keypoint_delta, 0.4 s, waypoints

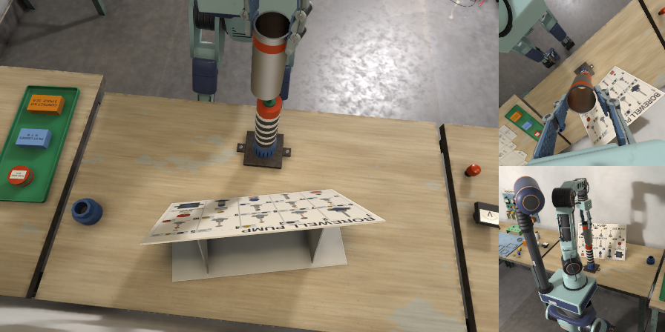R 40 379 395, -1 100 1, 86 1 -50, 59. Base. Camera 784, 1 92 40, 100 -1 0

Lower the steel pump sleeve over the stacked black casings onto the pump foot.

R510509499505501494500499504 B500499500
